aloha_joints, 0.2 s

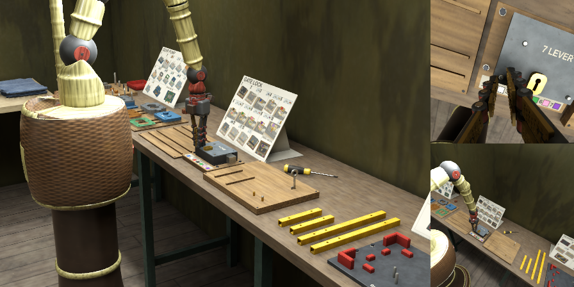R joints -9 20 45 99 0 15 153, 476 73 71, 0 0 -100, 59 -81 0, 15. Torso joints 410. Base. Camera -19 -1983 801, 25 91 -33, 96 -27 -1
[-0.160, 0.351, 0.789, 1.734, -0.002, 0.262, 2.679, 0.11, 0.410, 0.000, 0.000, 0.000]

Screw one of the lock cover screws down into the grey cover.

[-0.161, 0.352, 0.789, 1.733, -0.004, 0.262, 2.560, 0.12, 0.410, 0.000, 0.000, 0.000]
